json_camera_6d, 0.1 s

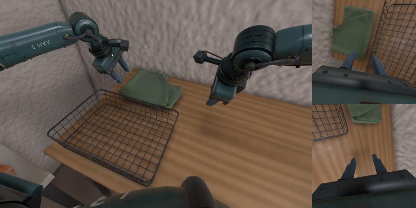R 184 -29 444, 4 33 94, 37 -88 30, 48. L -132 -117 545, 30 43 85, -36 88 -32, 48. Base. Head 14 43. Camera 1298, 0 -73 -68
{"right": {"position": [0.184, -0.029, 0.444], "rotation": [-0.930, -0.332, 0.160, 0.366, -0.882, 0.297], "gripper": 0.048}, "left": {"position": [-0.132, -0.117, 0.545], "rotation": [0.883, 0.207, -0.420, -0.358, 0.877, -0.321], "gripper": 0.048}, "base": [0.000, 0.000, 0.000], "head": [0.248, 0.750]}

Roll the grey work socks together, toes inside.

{"right": {"position": [0.184, -0.029, 0.444], "rotation": [-0.930, -0.332, 0.160, 0.366, -0.882, 0.297], "gripper": 0.048}, "left": {"position": [-0.132, -0.117, 0.545], "rotation": [0.884, 0.206, -0.420, -0.358, 0.875, -0.324], "gripper": 0.048}, "base": [-0.004, -0.025, -0.004], "head": [0.247, 0.753]}
